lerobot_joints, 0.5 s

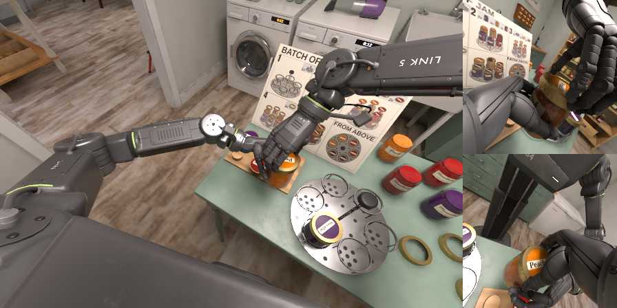R joints 117 20 -128 98 -23 62 78, 399 -21 216, 0 0 -100, -81 58 0, 65, tips 11 0 105, 17 77 105, 4 78 105, -10 75 103, -23 73 91. L joints 46 43 -69 103 126 -38 3, 409 -14 159, -61 -72 -34, -77 64 0, 73, tips 13 5 104, 17 -82 106, 4 -79 105, -10 -79 102, -22 -70 93. Torso joints 791. Base. Camera 123 23 600, 54 17 -82, 30 -95 0
{"right_j1.pos": 117.4, "right_j2.pos": 19.5, "right_j3.pos": -127.5, "right_j4.pos": 98.2, "right_j5.pos": -22.8, "right_j6.pos": 62.3, "right_j7.pos": 78.4, "right_grip.pos": 81, "right_thumb_x.pos": 11.4, "right_thumb_y.pos": -0.4, "right_thumb_z.pos": 105.3, "right_index_x.pos": 16.8, "right_index_y.pos": 76.8, "right_index_z.pos": 105.2, "right_middle_x.pos": 3.8, "right_middle_y.pos": 78.3, "right_middle_z.pos": 105.1, "right_ring_x.pos": -10.1, "right_ring_y.pos": 75.0, "right_ring_z.pos": 102.6, "right_little_x.pos": -23.1, "right_little_y.pos": 73.3, "right_little_z.pos": 91.3, "left_j1.pos": 46.5, "left_j2.pos": 43.1, "left_j3.pos": -68.7, "left_j4.pos": 103.0, "left_j5.pos": 126.0, "left_j6.pos": -38.0, "left_j7.pos": 3.3, "left_grip.pos": 90, "left_thumb_x.pos": 12.7, "left_thumb_y.pos": 4.7, "left_thumb_z.pos": 104.5, "left_index_x.pos": 17.4, "left_index_y.pos": -82.0, "left_index_z.pos": 106.4, "left_middle_x.pos": 3.9, "left_middle_y.pos": -79.2, "left_middle_z.pos": 105.4, "left_ring_x.pos": -10.2, "left_ring_y.pos": -79.0, "left_ring_z.pos": 102.0, "left_little_x.pos": -22.2, "left_little_y.pos": -70.5, "left_little_z.pos": 92.9, "t1.pos": 791.2, "forward.pos": 0.0, "left.pos": 0.0, "turn_left.pos": 0.0}

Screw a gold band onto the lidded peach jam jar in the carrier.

{"right_j1.pos": 126.4, "right_j2.pos": 24.5, "right_j3.pos": -136.1, "right_j4.pos": 112.8, "right_j5.pos": -19.0, "right_j6.pos": 33.7, "right_j7.pos": 102.8, "right_grip.pos": 63, "right_thumb_x.pos": 12.5, "right_thumb_y.pos": 45.5, "right_thumb_z.pos": 98.3, "right_index_x.pos": 16.2, "right_index_y.pos": 50.8, "right_index_z.pos": 102.5, "right_middle_x.pos": 4.3, "right_middle_y.pos": 63.1, "right_middle_z.pos": 103.2, "right_ring_x.pos": -8.7, "right_ring_y.pos": 68.1, "right_ring_z.pos": 102.4, "right_little_x.pos": -23.1, "right_little_y.pos": 73.3, "right_little_z.pos": 91.2, "left_j1.pos": 46.4, "left_j2.pos": 43.2, "left_j3.pos": -68.7, "left_j4.pos": 103.2, "left_j5.pos": 126.0, "left_j6.pos": -37.9, "left_j7.pos": 3.3, "left_grip.pos": 75, "left_thumb_x.pos": 13.2, "left_thumb_y.pos": -11.8, "left_thumb_z.pos": 105.5, "left_index_x.pos": 17.9, "left_index_y.pos": -79.2, "left_index_z.pos": 106.9, "left_middle_x.pos": 2.9, "left_middle_y.pos": -72.7, "left_middle_z.pos": 105.4, "left_ring_x.pos": -10.2, "left_ring_y.pos": -77.2, "left_ring_z.pos": 102.0, "left_little_x.pos": -23.4, "left_little_y.pos": -77.0, "left_little_z.pos": 90.9, "t1.pos": 791.3, "forward.pos": 0.0, "left.pos": -0.2, "turn_left.pos": 0.0}
